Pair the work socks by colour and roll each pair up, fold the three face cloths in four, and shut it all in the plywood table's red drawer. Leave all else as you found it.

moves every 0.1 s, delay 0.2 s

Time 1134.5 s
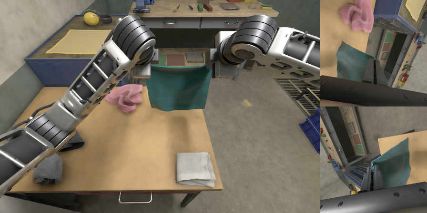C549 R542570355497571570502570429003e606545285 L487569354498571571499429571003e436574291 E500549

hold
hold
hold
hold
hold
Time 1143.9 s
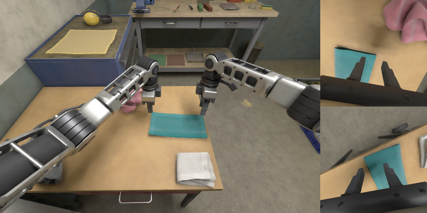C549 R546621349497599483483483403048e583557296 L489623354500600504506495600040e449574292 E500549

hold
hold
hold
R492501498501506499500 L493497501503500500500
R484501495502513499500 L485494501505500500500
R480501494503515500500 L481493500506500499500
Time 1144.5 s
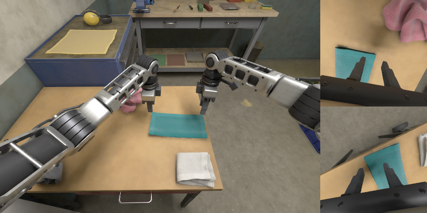C549 R546621349496599484481483403048e583557296 L489622354501600505506495600040e449574292 E500549

R481501495503515500503 L482493500506501499500
R482501495503516499500 L483493501506501500500
R482501495503516500500 L483493501506500500500
R482501495503515500500 L483493501506500500500
R482501495503515500500 L483494501505500500500
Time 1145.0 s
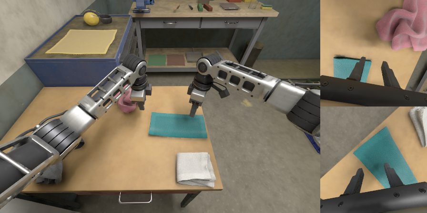C549 R535622346494599491454489412051e583559295 L480618354501599517507483598040e439578288 E500549

R481502494502516500500 L483493501505500500500
R482502494502516500500 L483493500506500499500
R482501495503515499500e496502500 L483493500506500499500
R482501495503515499500e494501502 L483493501506500500500
R480502497502516498500 L483496503506500500500
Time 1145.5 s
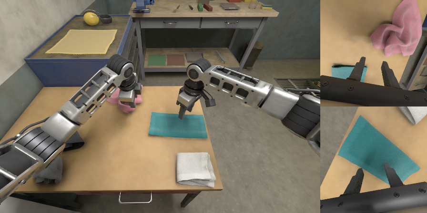C549 R527622343492600497433492427051e581563294 L471615354502597526507474596040e429580284 E500549

R478504497501516497503 L484498505506500500500
R478505498501516497500 L484500506506500499500
R478505498502517497500 L485500506506500499503
R478504498501517497500 L485499506506500500500
R478504498501516497500 L485499505506500500500
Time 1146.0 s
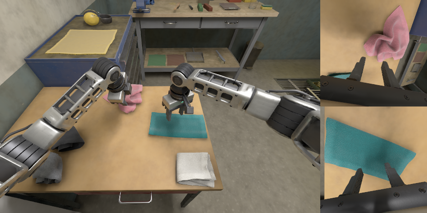C549 R514624341497600503412499452054e574564296 L461613356503592538506462592040e421582279 E500549

R478505498501516496500 L484499505506500500500
R478505497501517496500 L484500506506500499500
R477504497502517497500 L485500506506500499500
R478504498502516497500 L485499505506500500503
R478504498501516496500 L485499505506500500500
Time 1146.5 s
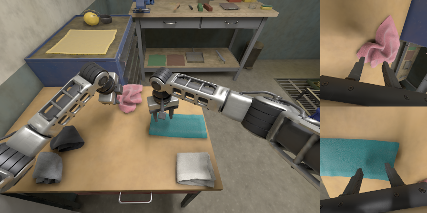C549 R503626340504600504402505479054e560566297 L454613359503588547506453588043e414582275 E500549

R479504498501515497500 L485499505506500500500
R486502498501510498500 L491500503504500500500
L497500501
hold
hold
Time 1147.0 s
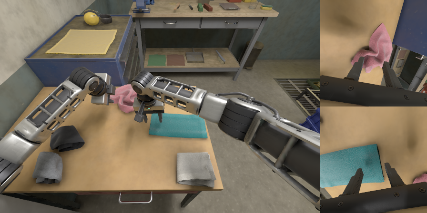C549 R493628339512599504401511506054e546566296 L447612362504583556506444583046e409583270 E500549

R501508503500499501500
R501517504499500502500
R501521504
R501518504499500501500
R502511503
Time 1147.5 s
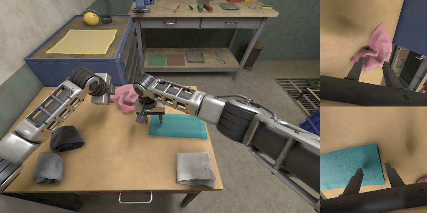C549 R493633340510599503401510506054e545567296 L447612362503583556506444583046e409583270 E500549

hold
hold
hold
R500500500500500500490
R502501500500500499500
R505501500500500498490
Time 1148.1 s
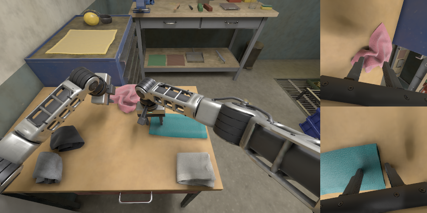C549 R494637341510600503401509506054e543568295 L447612362503583556506444583046e409583270 E500549

R506501500500500497500
R507501500500500496490
R507502499500500495500
R506502499500500495490
R507502500499500496490
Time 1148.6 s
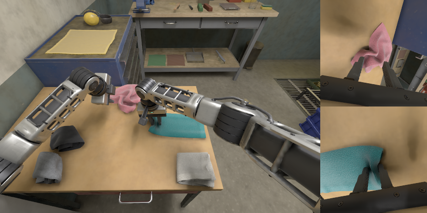C549 R496637341514599503401514506024e543568295 L447612362503583556506444583046e409583270 E500549

R507503500499500498492
R505503500500500500492
R503505500500500500494
R503504500500501500494
R502504500500500500495
